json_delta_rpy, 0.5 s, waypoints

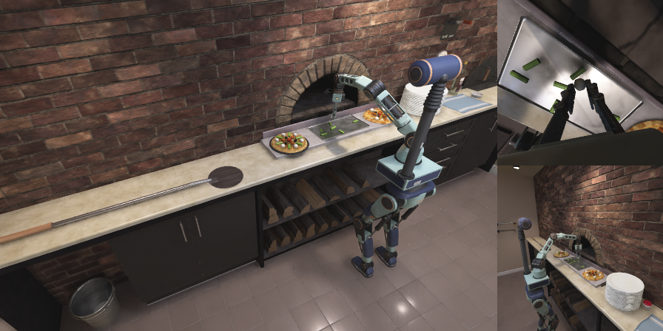R 618 109 88, 2 0 -100, 77 -63 2, 26. Base. Camera -863 1353 1030, 75 -28 -60, -38 -92 -5

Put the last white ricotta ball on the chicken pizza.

{"arm": {"position": {"x": -11.3, "y": -194.4, "z": 0.2}, "rotation": {"roll": -0.2, "pitch": 1.1, "yaw": 0.1}, "grip": 0.18}, "base": {"forward": 0.0, "left": 0.1, "turn_left": 0.0}}
